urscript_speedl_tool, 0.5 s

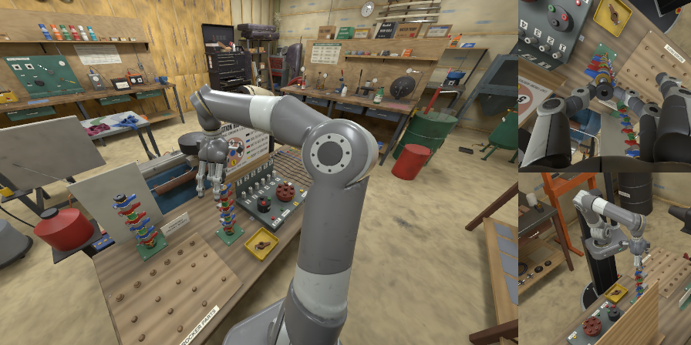R -152 418 524, -1 100 -1, -24 -1 -97, 26, tips 0 -26 175, 30 95 176, 0 24 177, -30 95 176. Camera 770, 0 60 80, 100 0 0

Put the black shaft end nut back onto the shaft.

speedl(in_tool([0.003, -0.005, 0.008, 0.00, 0.00, -0.02]), a=5)
rq_move(236)
set_thumb([0.000, 0.000, 0.000])
set_index([0.000, 0.000, 0.000])
set_middle([0.000, 0.000, 0.000])
set_ring([0.000, 0.000, 0.000])
